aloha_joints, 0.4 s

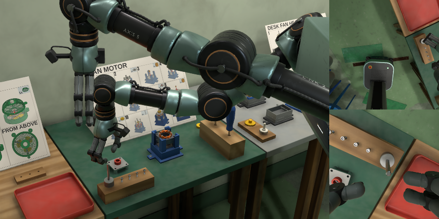R joints 46 0 55 -1 -102 -59, 619 -243 153, 0 -1 -100, 51 86 0, 44, tips 0 -31 130, 12 30 130, -12 30 130. L joints 99 -22 10 5 -107 114, 629 -10 473, 3 -2 -100, 2 -100 2, 126, tips 0 75 145, 12 -74 147, -12 -74 147. Torso joints 837. Base. Camera 480 893 964, -3 -87 -49, -100 2 1
[1.729, -0.380, 0.175, 0.080, -1.869, 1.992, 1.00, 0.000, 0.075, 0.145, 0.012, -0.074, 0.147, -0.012, -0.074, 0.147, 0.804, -0.002, 0.958, -0.011, -1.775, -1.035, 0.35, 0.000, -0.031, 0.130, 0.012, 0.030, 0.130, -0.012, 0.030, 0.130, 0.837, 0.000, 0.000, 0.000]

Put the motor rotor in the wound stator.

[1.723, -0.379, 0.186, 0.079, -1.876, 1.992, 1.00, 0.000, 0.075, 0.145, 0.012, -0.074, 0.147, -0.012, -0.074, 0.147, 0.797, -0.003, 0.933, -0.006, -1.744, -1.040, 0.35, 0.000, -0.031, 0.130, 0.012, 0.030, 0.130, -0.012, 0.030, 0.130, 0.837, 0.000, 0.000, 0.000]
